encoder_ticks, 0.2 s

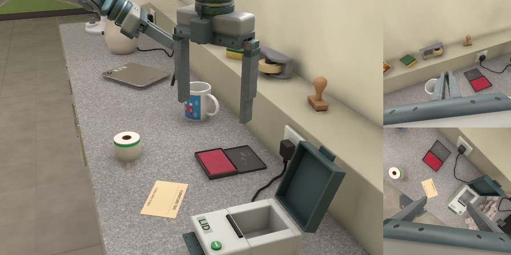R joints -11 118 6 106 115 -76 18, 471 -545 260, 0 0 -100, 0 -100 0, 128. L joints 93 4 -94 88 -131 48 -122, 722 -248 245, 58 -58 -57, -70 -71 1, 11. Torso joints 786. Camera -78 -963 575, 67 58 -46, 64 -76 -1
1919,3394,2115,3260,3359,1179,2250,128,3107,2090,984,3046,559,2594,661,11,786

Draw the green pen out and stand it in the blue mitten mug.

1919,3394,2115,3259,3359,1179,2250,128,3106,2022,981,2879,556,2627,686,8,786
